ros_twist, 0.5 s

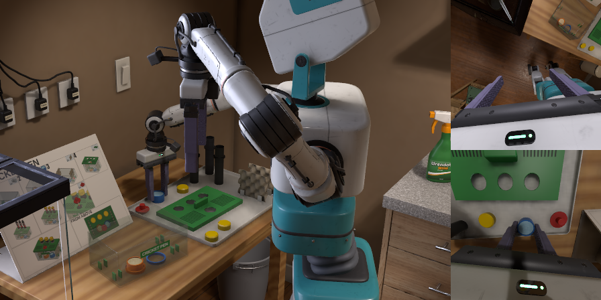R 521 -484 28, 0 0 -100, 67 74 0, 45. L 300 220 500, 0 0 -100, 0 -100 0, 128. Base. Camera 135 1491 1063, 8 -91 -40, -100 -9 2

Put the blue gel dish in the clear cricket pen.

right_twist: {linear: {x: -0.005, y: 0.033, z: 0.132}, angular: {x: 0.00, y: 0.00, z: 0.00}}
right_gripper: {position: 0.037}
left_twist: {linear: {x: 0.000, y: 0.000, z: 0.000}, angular: {x: 0.00, y: 0.00, z: 0.00}}
left_gripper: {position: 0.128}
cmd_vel: {linear: {x: 0.000, y: 0.000}, angular: {z: 0.000}}
